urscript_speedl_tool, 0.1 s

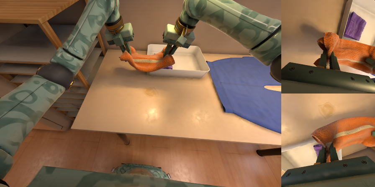R 128 285 425, -21 96 18, -97 -22 4, 12. L -64 288 446, 24 96 14, 97 -23 -9, 10. Base. Head 5 55. Camera 462, 0 82 57, 100 0 0

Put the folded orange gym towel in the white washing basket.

speedl(in_tool([0.000, 0.000, 0.000, 0.00, 0.00, 0.00]), a=5) # right
rq_move(239) # right
speedl(in_tool([0.000, 0.000, 0.000, 0.00, 0.00, 0.00]), a=5) # left
rq_move(240) # left
set_base([0.005, -0.021, 0.00])
set_head([0.00, 0.00])
